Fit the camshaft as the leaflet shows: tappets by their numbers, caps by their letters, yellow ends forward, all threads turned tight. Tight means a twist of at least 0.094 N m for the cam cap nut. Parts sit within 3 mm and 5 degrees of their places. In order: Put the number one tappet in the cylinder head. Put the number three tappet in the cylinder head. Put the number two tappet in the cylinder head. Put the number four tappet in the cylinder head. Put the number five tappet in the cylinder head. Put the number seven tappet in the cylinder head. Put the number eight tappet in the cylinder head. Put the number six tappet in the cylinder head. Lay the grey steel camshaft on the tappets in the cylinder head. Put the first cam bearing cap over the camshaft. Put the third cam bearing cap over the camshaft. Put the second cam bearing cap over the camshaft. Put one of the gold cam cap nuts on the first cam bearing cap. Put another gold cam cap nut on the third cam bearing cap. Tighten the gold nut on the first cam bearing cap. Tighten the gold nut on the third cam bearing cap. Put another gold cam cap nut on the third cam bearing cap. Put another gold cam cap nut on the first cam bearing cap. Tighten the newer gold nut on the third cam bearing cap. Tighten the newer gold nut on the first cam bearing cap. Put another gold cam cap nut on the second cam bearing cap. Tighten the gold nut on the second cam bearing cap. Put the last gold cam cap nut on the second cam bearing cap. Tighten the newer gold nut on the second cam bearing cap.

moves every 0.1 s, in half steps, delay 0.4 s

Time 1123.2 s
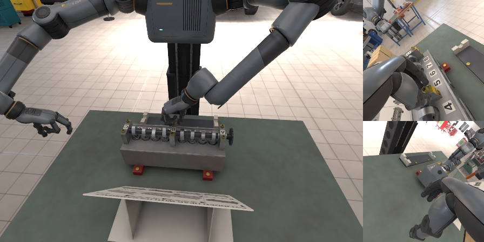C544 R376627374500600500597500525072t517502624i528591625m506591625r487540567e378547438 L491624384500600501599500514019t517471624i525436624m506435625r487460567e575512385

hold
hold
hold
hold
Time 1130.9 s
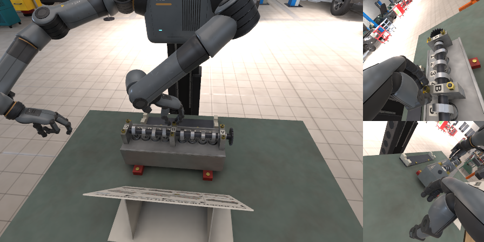C544 R375628374500600500597500525072t517502624i528591625m506591625r487540567e378547438 L491624383500600501410501457019t517471624i525436624m506436625r487460566e537531382

hold
hold
L501502498
hold
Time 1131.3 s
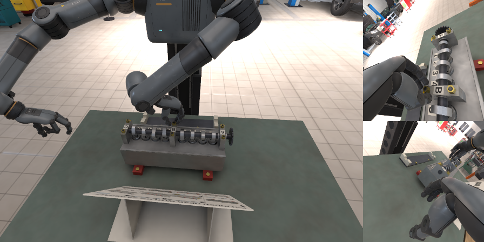C544 R375628374500600500597500525072t517502624i528591625m506591625r487540567e378547438 L491624383500600500410501455019t517471624i525436624m506436625r487460566e538531382

hold
hold
L502500501500484500500t500496500i500503500m500505500
L503500502500468500500t500495500i500504500
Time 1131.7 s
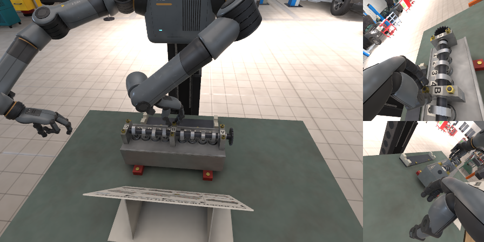C544 R375627374500600500597500525072t517502624i528591625m506591625r487540567e378547438 L491625382500600500410500456019t517471624i525436624m506436625r487460566e538531382

L504500500499462502500m500506500
L504502500499466502500t500496500i500504500m500506500
L502500501500480500500t500496500i500504500m500506500
Lt500495500i500504500m500500499
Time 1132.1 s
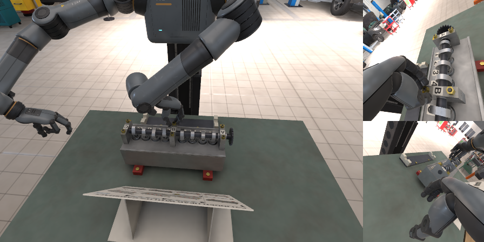C544 R375628374500600500597500525072t517502624i528591625m506591625r487540567e378547438 L491625383500600500414501448015t517469624i525437624m506438625r487460566e538531382

L500502500500504500500t501498499i500499500m500502499
L500502500500508500500t501488496i500505498m500507497r500500499
L500502500500514500500t502478491i499511495m500512494r500500497
L500500500500526500500t503471487i499515494m500515492
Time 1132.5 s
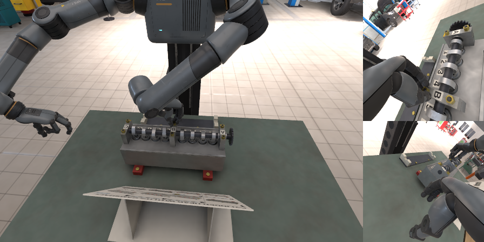C544 R375627374500600500597500525072t517502624i528591625m506591625r487540567e378547438 L491625383500600500426500432007t517466624i525442625m506444625r487460566e542533381

L502500501500558500500r500500497
L502500501500588500500t503473488i499513495r500500497e459464506
L499500502501602498500i499512495m500513493
L499500502501604498500r500500497
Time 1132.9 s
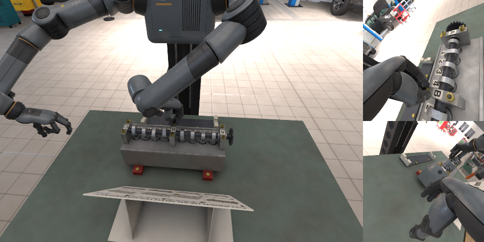C544 R375628374500600500597500525072t517502624i528591625m506591625r487540567e378547438 L491625383500600500421500439003t517464623i524443624m506445624r487459564e541533381

L500498500500602500500
L500498500500602500500r500499497
L500500500500604500500
L500500500500596500500
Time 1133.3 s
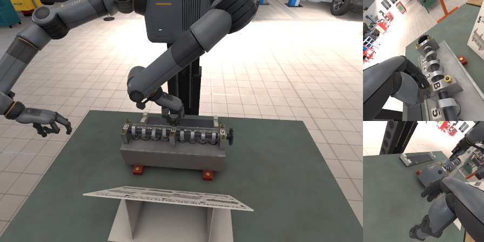C544 R375628374500600500597500525072t517502624i528591625m506591625r487540567e378547438 L491625383500600500401500511002t517463623i524443624m506446624r487459561e533524383

L500498500500558500500i499513495r500499498
L500498500500520500500
Lt502477490i499512495m500511494r500499499
Lt501482493i499509496m500509495
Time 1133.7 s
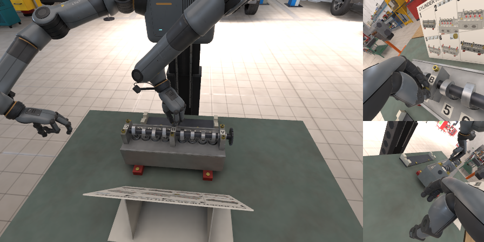C544 R375627374500600500597500525072t517502624i528591625m506591625r487540567e378547438 L491625383500600500437500577002t517463623i524443624m506446624r487458558e531513385

Lt500486495i499507497m500507497
L501500498500498500500t500495498i500502499m500502499
L501500498500496500500t500501500i500500501m500499500
L500498500500496500500i500499500m500499500
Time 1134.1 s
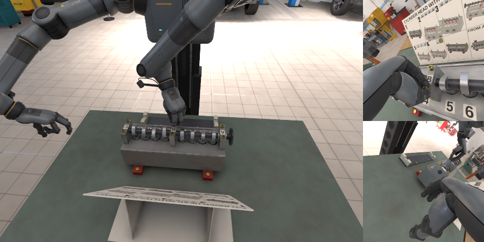C544 R375628374500600500597500525072t517502624i528591625m506591625r487540567e378547438 L491625384500600500444500583002t517463623i524443624m506446624r486457556e531512385

L500498500502496501500t500501500i500498500m500498500
Lt500501500i500498500m500498500
L500500500500498500500t500505500i501494500m500493500r500501502
Lt500507500i501492500m500490500r500501505
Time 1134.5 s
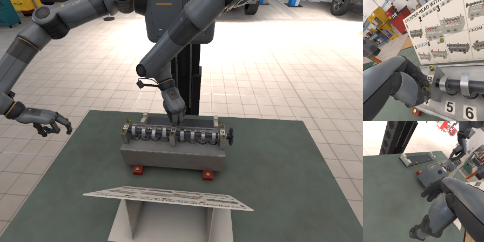C544 R375627374500600500597500525072t517502624i528591625m506591625r487540567e378547438 L491625383501600500442501582006t517465623i525441625m506444625r486457556e531512385

Lt500505500i500495500m500490499r500502506
Li500499500m500496500r500502506
Lr500501505
Lm500502500r500500504
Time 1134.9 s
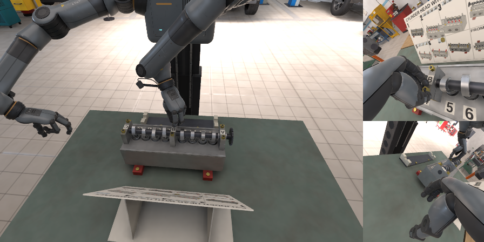C544 R375627374500600500597500525072t517502624i528591625m506591625r487540567e378547438 L491625383500600500441500581013t517468623i525437624m506440625r487458558e531512385

hold
L500498500m500501500
L499498502
hold
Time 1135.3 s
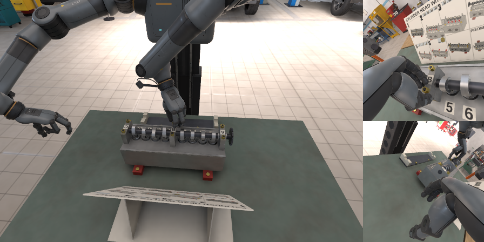C544 R375628374500600500597500525072t517502624i528591625m506591625r487540567e378547438 L491625383500600500441500581022t517472623i525434624m506433625r487460565e531512385

hold
hold
L503498499500458500500i500499500
L504496498499416502500t500495499i500502500m500503499r500500499
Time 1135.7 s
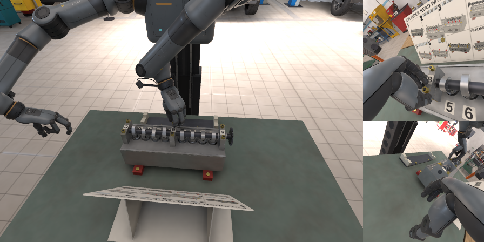C544 R375628374500600500597500525072t517502624i528591625m506591625r487540567e378547438 L491624384500600500441500581021t517472623i525434624m506435624r487460567e531512385

L502498497500404500500t500499500i500499500m500501500r500501500
L500502496500404500500t500495499i500502500m500503499r500500499
L501504498500404500500t500501501i500501501m500499501r500500501
L502504501500410500500t500498500i500501500m500501500r500499500
L503502499500444500500t500502501m500499501r500500501
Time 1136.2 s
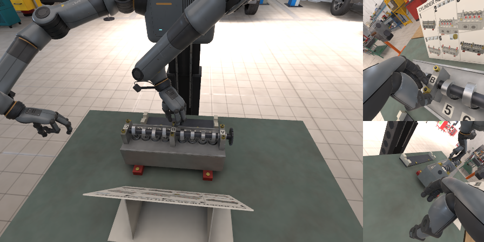C544 R375627374500600500597500525072t517502624i528591625m506591625r487540567e378547438 L491624383500600500419500558020t517471623i525434624m506435624r487460566e531516384

hold
Lm500499500
hold
hold
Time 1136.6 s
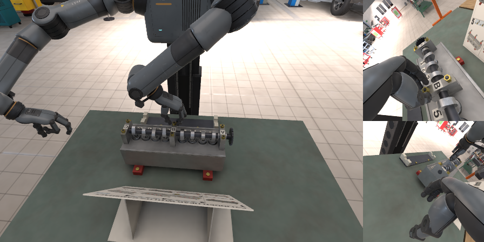C544 R375628374500600500597500525072t517502624i528591625m506591625r487540567e378547438 L491625383500600500401500490017t517469623i525436625m506436624r487460566e535527382

hold
L502500501500496500500t500494500i500504500m500505500
L501500503500492500500
Lt500494500i500504500m500505500
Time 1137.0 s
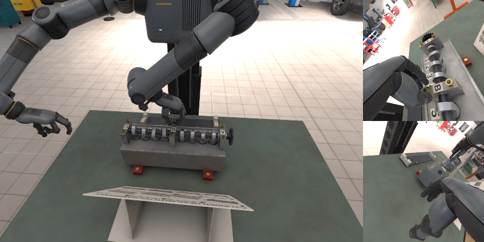C544 R375627374500600500597500525072t517502624i528591625m506591625r487540567e378547438 L491625383500600500402500482018t517470624i525436624m506436625r487460567e535528382

L500500500500500500500t500500499i500504500m500505500
L500500500500504500500t500500499i500504500m500505500
L502500501500508500500i500504500m500505500
L502500501500514500500i500499500m500505500
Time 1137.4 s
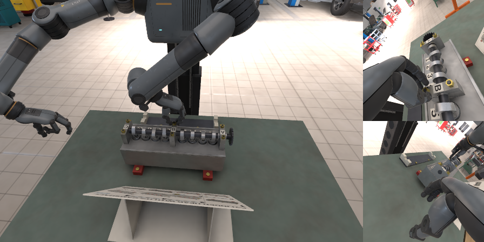C544 R375627374500600500597500525072t517502624i528591625m506591625r487540567e378547438 L491625383500600500402500479012t517467624i525438624m506439625r487460567e536528382

L500500500500524500500t500494499i500502499m500502499r500500499
L497500501500552500500t501483494i499507497m500506496r500500497e481474505
L497500501500580500500t501482494i499509497m500507495
L499500502500590500500t501487496i499507498m500506497r500500497
